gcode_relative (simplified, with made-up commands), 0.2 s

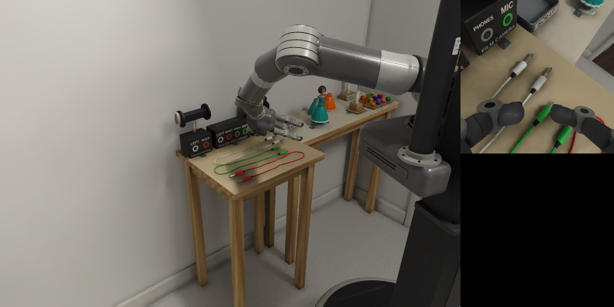R 613 240 71, 44 -48 -76, -59 -79 16, 29, tips 0 -27 158, 30 125 157, 0 25 160, -30 125 157. Camera -629 768 703, 85 -24 -47, -29 -96 -4

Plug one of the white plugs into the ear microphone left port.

G91 G1 X15.6 Y-24.0 Z-23.2 A0.0 B0.0 C0.0 S29.8
